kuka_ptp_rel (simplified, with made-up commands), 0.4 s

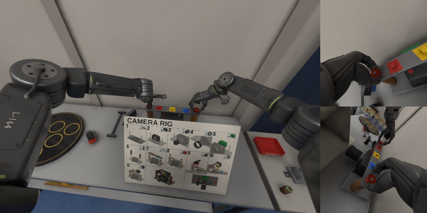R joints 83 29 -94 56 123 -61 -65, 626 -130 950, -1 0 -100, 16 99 0, 24, tips 13 22 105, 20 58 106, 5 58 106, -8 34 55, -18 33 50. L joints 100 25 -121 87 60 -57 90, 628 120 950, 0 0 -100, -98 -20 0, 25, tips 12 -22 104, 20 -59 105, 5 -60 105, -8 -34 55, -18 -33 50. Torso joints 755. Base. Camera 138 9 1428, 71 8 -70, 11 -99 0

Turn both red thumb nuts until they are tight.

R: PTP_REL {A1 2.81, A2 4.75, A3 -6.08, A4 11.25, A5 -4.77, A6 13.83, A7 19.89}
R: GRIP(4.9)
R: SET_thumb({thumb_x 1.9, thumb_y 28.9, thumb_z -12.1})
R: SET_index({index_x -1.8, index_y -13.4, index_z -4.9})
R: SET_middle({middle_x -1.0, middle_y -13.9, middle_z -6.0})
R: SET_ring({ring_x 0.0, ring_y 0.0, ring_z -3.2})
R: SET_little({little_x 0.6, little_y 0.0, little_z -3.1})
L: PTP_REL {A1 0.24, A2 3.50, A3 -0.77, A4 0.63, A5 1.24, A6 11.35, A7 -16.05}
L: GRIP(6.1)
L: SET_thumb({thumb_x 3.3, thumb_y -25.7, thumb_z -8.5})
L: SET_index({index_x -1.2, index_y 14.1, index_z -3.2})
L: SET_middle({middle_x -1.0, middle_y 11.4, middle_z -4.3})
L: SET_ring({ring_x 0.1, ring_y 0.0, ring_z -3.2})
L: SET_little({little_x 0.5, little_y 0.1, little_z -3.3})
